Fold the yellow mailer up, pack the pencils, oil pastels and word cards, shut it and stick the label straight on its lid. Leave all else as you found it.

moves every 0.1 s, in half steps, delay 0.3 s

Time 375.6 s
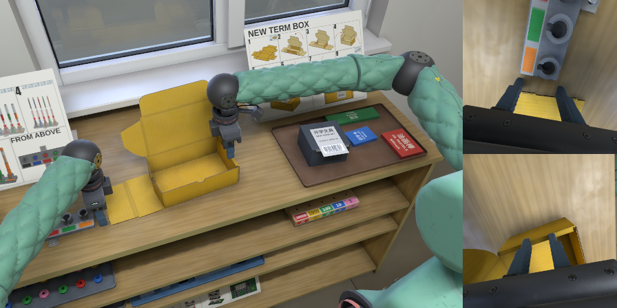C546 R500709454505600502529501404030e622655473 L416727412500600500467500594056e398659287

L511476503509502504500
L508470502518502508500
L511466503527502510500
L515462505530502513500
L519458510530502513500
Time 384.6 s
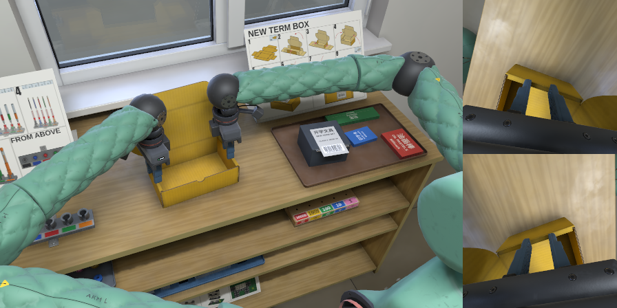C546 R500709454504600502529501404030e622655473 L451709431496600498446499584030e401641318

R568432521e560470507 L467400475518506467500e490518418
R597454532e589484511 L444394475523508459500e492522410
R614480543498500501500e610506511 L424406488522510458500
R617500548e617516507 L416420511522510458500
R619502551498500501500e616516500 L418430531522510458500
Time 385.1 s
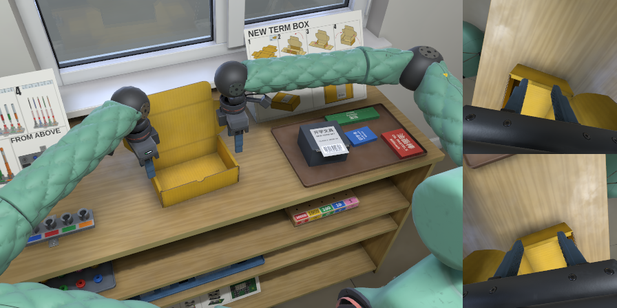C546 R507700457504600502528501404058e630650474 L446698429508600504448501585040e400643307

R617498548e614514494 L445454557518508464500
R619496547e611516489 L472474576515506473500
R617498551498500501500e604516484 L491490553507502484500
R615500559e604516480
R611502565e597514476
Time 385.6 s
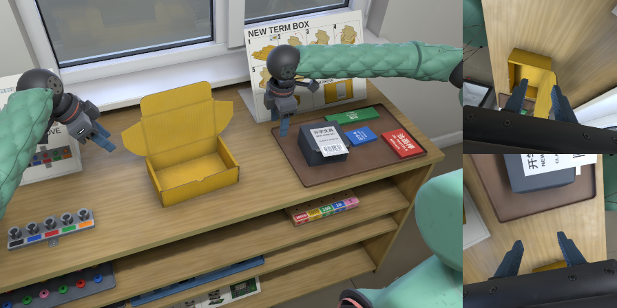C546 R539698469503600502528501404058e664651474 L426678434546586520457502590040e399647297

R607502570501502502500e589518474 L503496498
R605504574e577520474
R604506576498500501500e572514472
R604506576
R602504573
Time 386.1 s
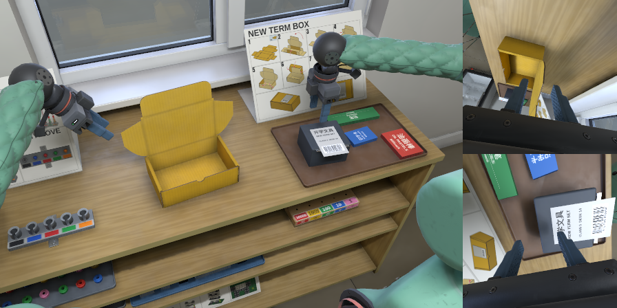C546 R569698486501600501528501404058e694654468 L424677441553582523458502591040e399647302

R595504565501500502500
R588504560e544512477
R552502535e516502491
R516498512
hold
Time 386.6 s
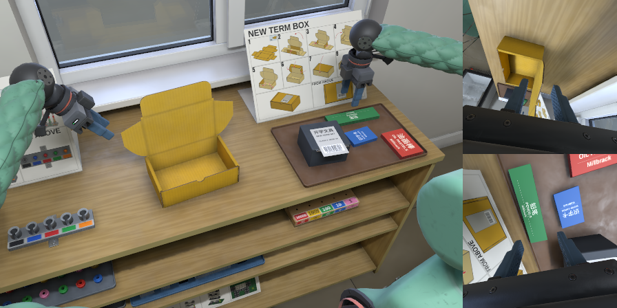C546 R597700506500600500528500404058e714658458 L424677441552582523458502591040e399647302

hold
R503542498500502500500
R503582498
R503586498
R502564499e492526507
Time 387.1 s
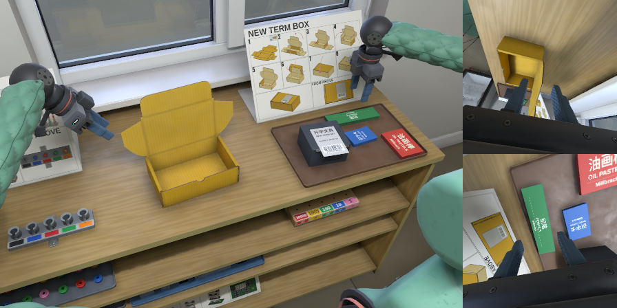C546 R603701511500600500528500404058e717658456 L424677441553582522458502591040e399647302

R501546497e491516505 Le500504512
R501532497
R501522497
R502508499
R502506496
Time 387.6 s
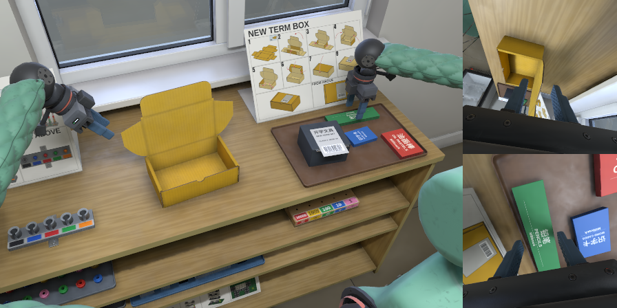C546 R603719511500600500527500404058e718665456 L425677441552582523458502591040e399647302

R504502495
R504498491
R506498487
R505500485
R505500485
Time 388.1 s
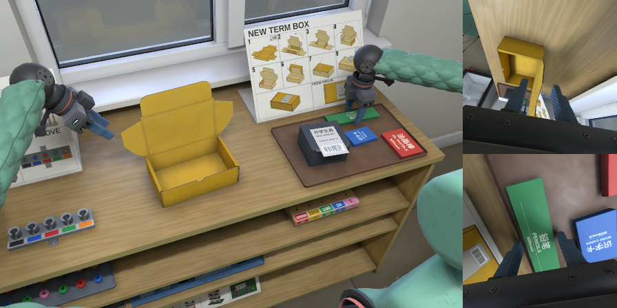C546 R604723510500600500527500404059e718667456 L424677441552582523458502591040e399647302

R504502491
R503504498
R501506502
R501504502
R501500502
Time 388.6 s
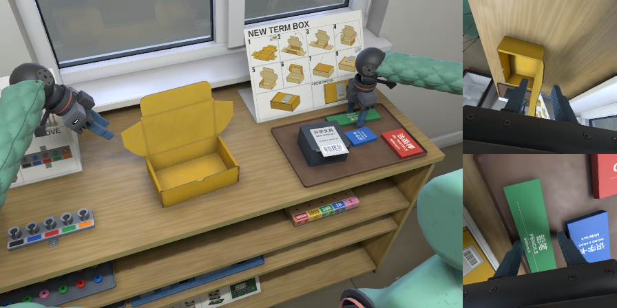C546 R604723507500600500527500404059e720667455 L424677441552582523458502591040e399647303

hold
R502498499
hold
R502498499500500500460
R502498499500500500460
R503498498500500500460
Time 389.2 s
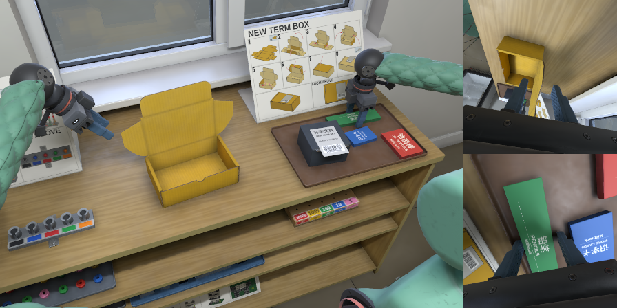C546 R604725508500600500527500404058e720668455 L424677441552582523458502591040e399647303

R503498498500500500490
R502498499500500500490
R502498499500500500490
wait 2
R502494496
R507470480
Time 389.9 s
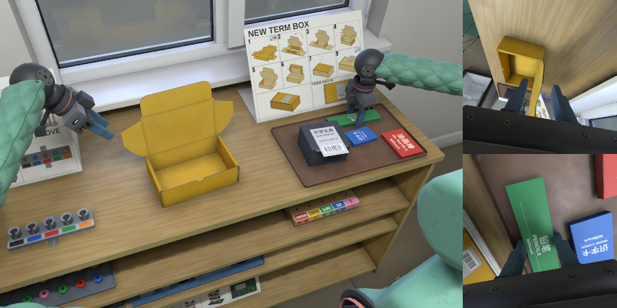C546 R604725508500600500527500404046e720668455 L424677441552582523458502591040e399647303

R510438464
R510406464e507466496 Le501498513
R504388470e496454500
R483386475 Le501498513
R461404472498498501500e460468523
R428442459500496500500e436482537
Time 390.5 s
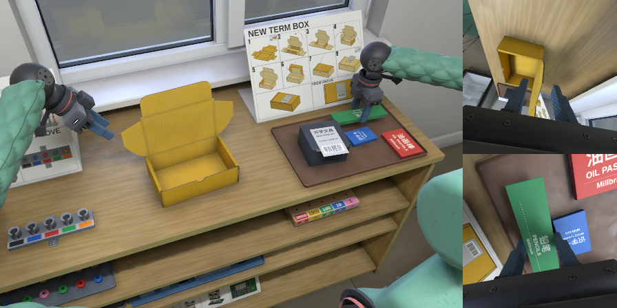C546 R605716503500600500527500404046e722663454 L424677441552582522458502591040e399647302

R405488444500496500500e418496545
R392500437500494500500e411498546
R389502435498494501500e406496545
R390504434498494501500e398496543
R393502435501494502500e397498538
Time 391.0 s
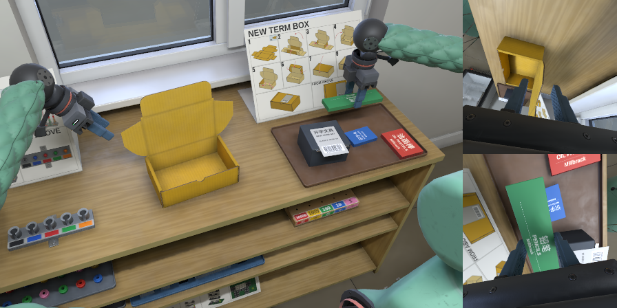C546 R591694492500600500529500404046e712655459 L424677441552582522458502590040e399647303

R390502434501494502500e389500536
R391502436e384500532
R390502441500496500500e384500527
R389504444500494500500e374500522 L503496498
R386506450e371506517
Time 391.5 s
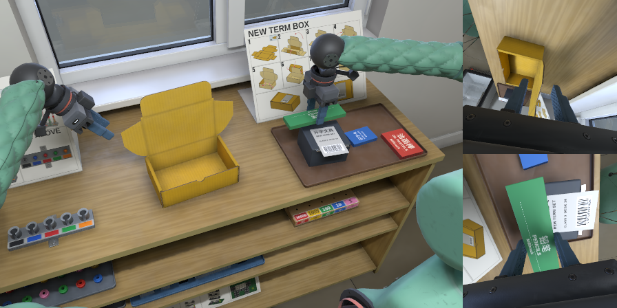C546 R559695475500600500535500406046e685652470 L424677441552582522458502591040e399647303

R383506457499498503500e372504509
R383508461499496503500e370506503
R379508459501496502500e365508497
R383508461e372508490
R383508461501498502500e373506483
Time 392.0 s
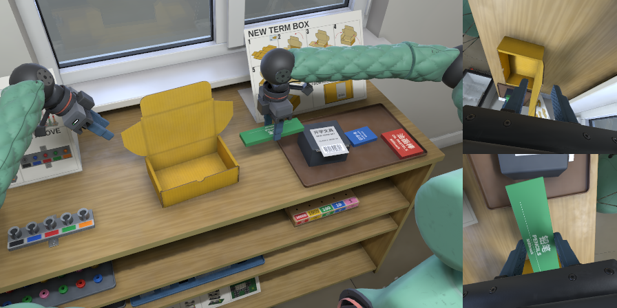C546 R528697461501600499538499407046e653651475 L424677441552582522458502591040e399647303

R382508459501496502500e371510477
R385506460e373514472
R392506465501498502500e384510467
R410504471501498502500
R448502482
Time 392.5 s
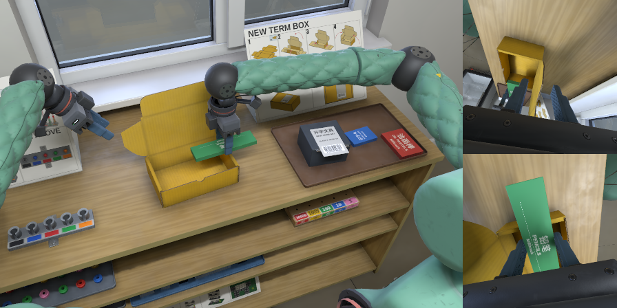C546 R494701450501600500541499409046e618651472 L424677441552582522458502591040e399647303

hold
hold
R505494501
hold
hold
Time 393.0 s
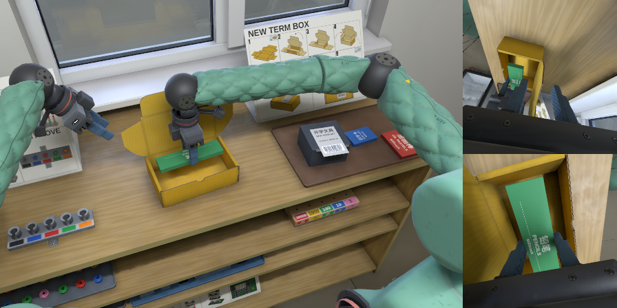C546 R474703443501600500542500409046e599652466 L424677441553582522458502591040e399647303

R504540502
R506580506
R507584505e497552502
R505570501e493544500
R503550498e492534498
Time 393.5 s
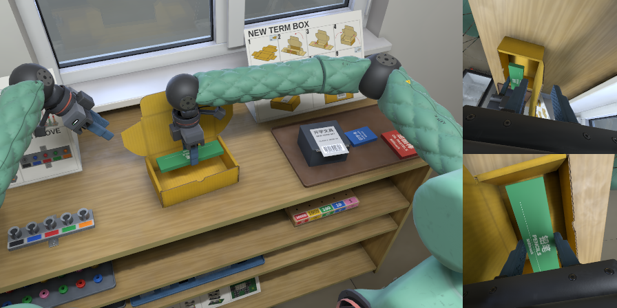C546 R474706444500600500542500409046e599654467 L424677441552582523458502591040e399647303

R501532497 Le500500512
R501516497
hold
hold
hold
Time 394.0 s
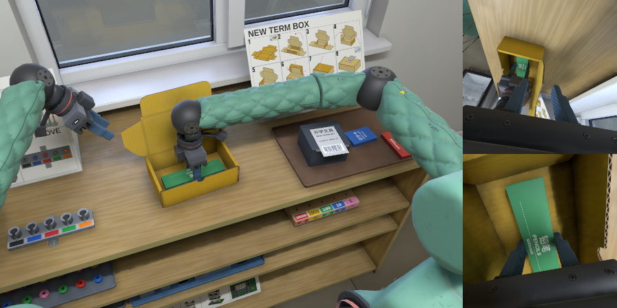C546 R475724445500600500542500409046e599663468 L424677441552582523457502590040e399648303

hold
hold
hold
R503496498
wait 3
R502496499500500500510
hold
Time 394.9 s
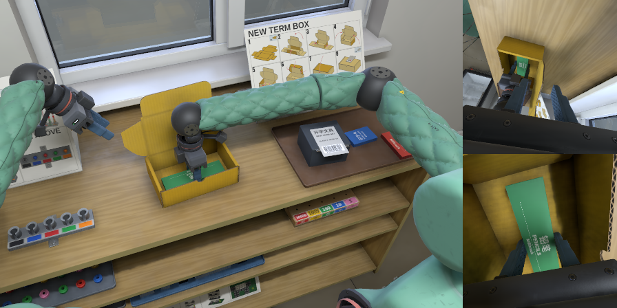C546 R475725445500600500542500409046e599663468 L424677441552582523458502591040e399647303

hold
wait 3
R502468499
R504416500
R523388503501506502500
R554394510501516502500
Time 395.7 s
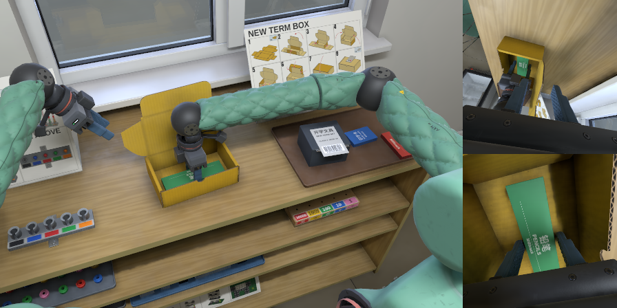C546 R475725445500600500542500409056e599663468 L424677441552582523458502591040e399647303

R587428519500526500500e569472520
R612466526499534498500e596488526
R624490528497536499500e607502526
R627498528500538500500e614506522
R629498527500540500500e617504516
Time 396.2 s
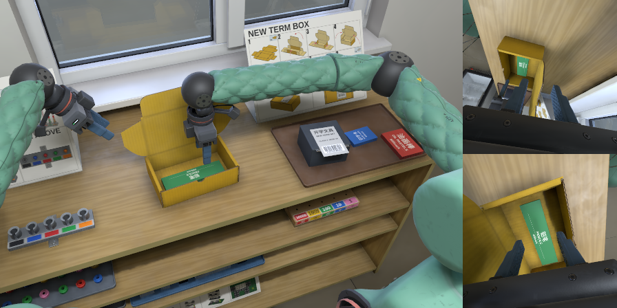C546 R483704446500600501534501406056e610652470 L424677441552582523458502591040e399647303

R628498526499538498500e616506509
R629496527499538498500e618506504
R624498528499538498500e619508498
R627500528499540498500e622506492
R627500528499538498500e621510486
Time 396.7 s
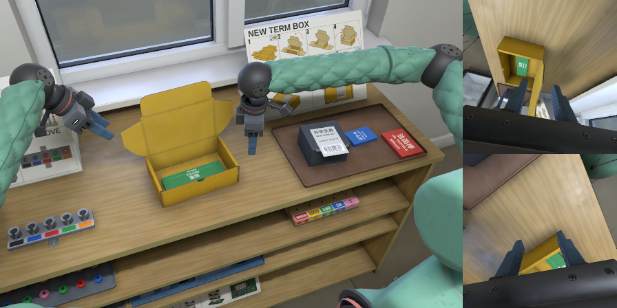C546 R520701454500600500496500400056e645651475 L424677441552582523458502591040e399647302

R629498527500538500500e626510478
R626498527500538500500e618508472
R624498528499538498500e615510466
R624498528499538498500e613512460
R627496528500538500500e615512452
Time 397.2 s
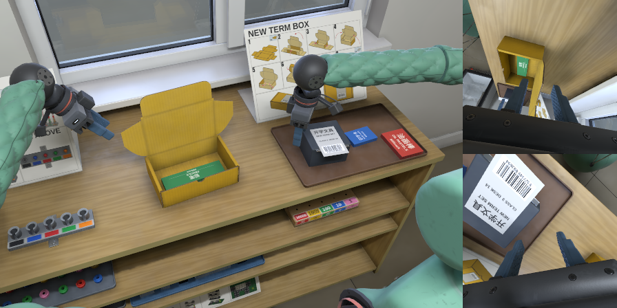C546 R554701462499600500461500408056e680651471 L425677441552582523458502591040e399647302

R626496527500538500500e608512447
R627496528499538498500e603512443
R626498527499538498500e599514439
R626498527500538500500e597518432
R629498527500538500500e594518427
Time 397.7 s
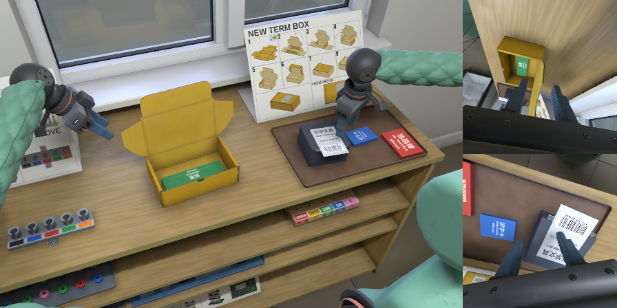C546 R585701469499600500433500426056e714653458 L424677441552582523458502591040e399647302

R623496526500536500500e584516429
R611496524499534498500e565510437
R583498517499524498500 Le501500513
R537498509500510500500e514510485
hold
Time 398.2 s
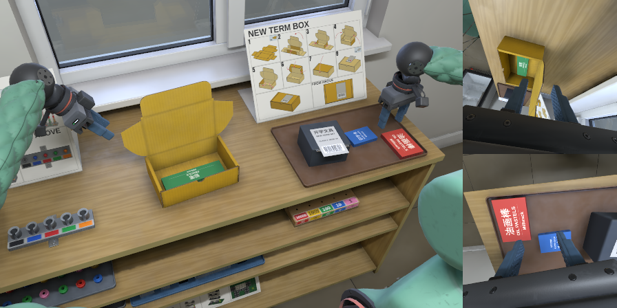C546 R622701477499600500410499457056e742657437 L425677441552582523458502590040e399647302

hold
hold
hold
hold
R501498497
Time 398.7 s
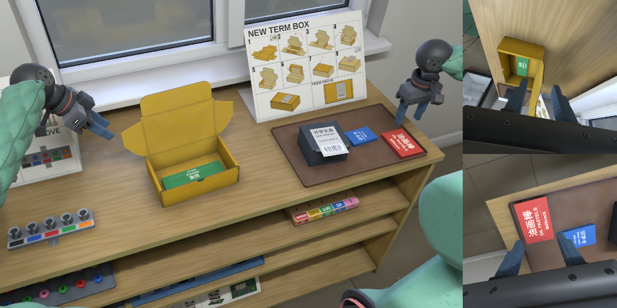C546 R633701480500600500405499468056e749658430 L424677441552582522458502591040e399647303

hold
hold
R511540496502500499530
R519578493
R519582496
R509562499500500500500
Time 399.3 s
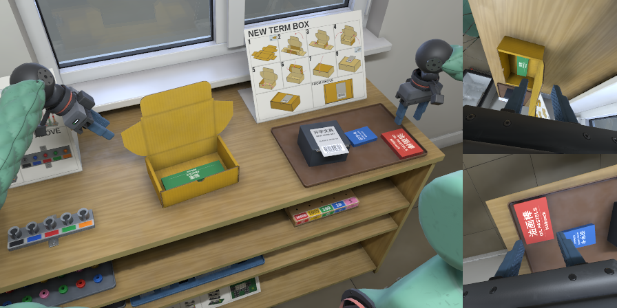C546 R633701479500600500405499467056e749658430 L425677441552582522458502591040e399647303

R503546498
R501532497
R501522497e493500508 Le501500513
R502514499
R499504498
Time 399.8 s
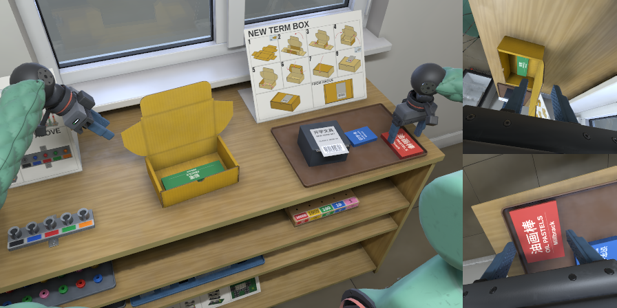C546 R635719479500600500405500468086e751664428 L425677441552582523458502591040e399647303

R495502496
R491500496
R491500496
R494502497
R499506498
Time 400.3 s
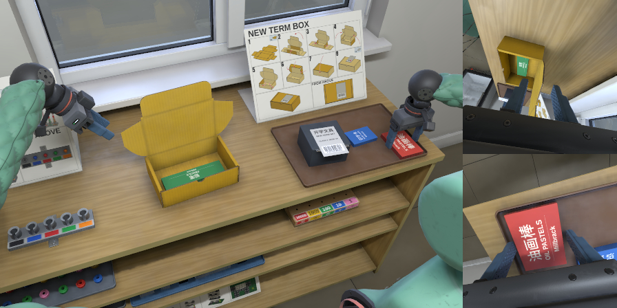C546 R635723478500600500405500468086e751664428 L425677441552582523458502591040e399647303

R503506498
R504504500
R504502500
hold
hold
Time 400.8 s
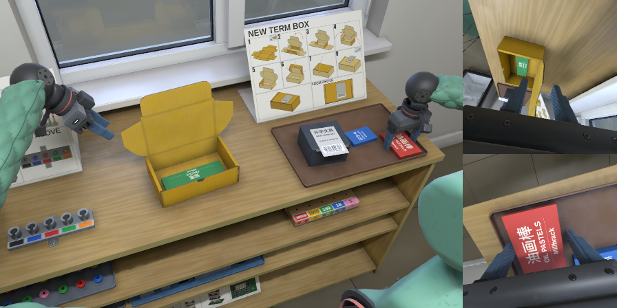C546 R634725478501600500405501468086e750665429 L425677441552582522458502591040e399647303

hold
R502496499500500500460
R502496499500500500460
R500498500500500500460
R499498498500500500490
R501498497500500500490
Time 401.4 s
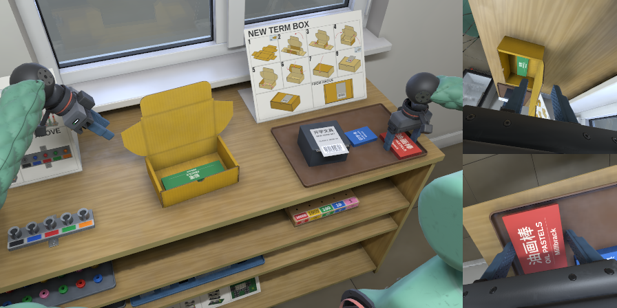C546 R634725478500600500405500468080e750665429 L425677441552582522458502591040e399647303

R502498499500500500490
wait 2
R502478499
R502442499
R498408497500498500500
R493386495500496500500e487470514
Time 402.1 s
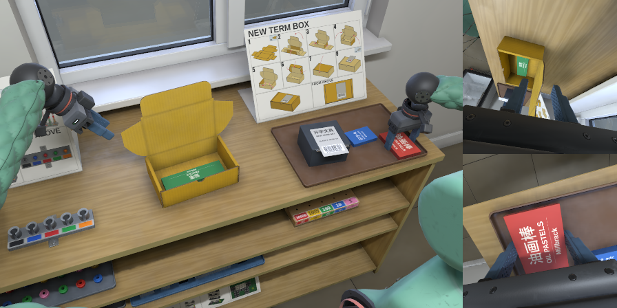C546 R634725478500600500405500467077e750665429 L425677441552582522458502591040e399647303

R464404490500486500500e467468535
R421444483500468500500e437474564
R389478476499456498500e410478584
R381490474500454500500
R380494472501454502500
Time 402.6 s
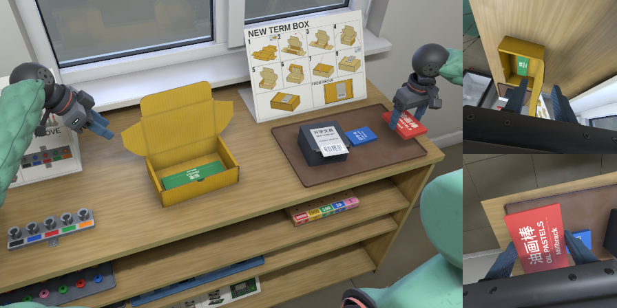C546 R628701477500600500409500459077e748659432 L425677441552582523457502590040e399646302

R382496471498454501500
R379496470498452501500e382488575
R380498472501452502500e386490566
R383496473501452502500e382492559
R383496473501452502500e379500554
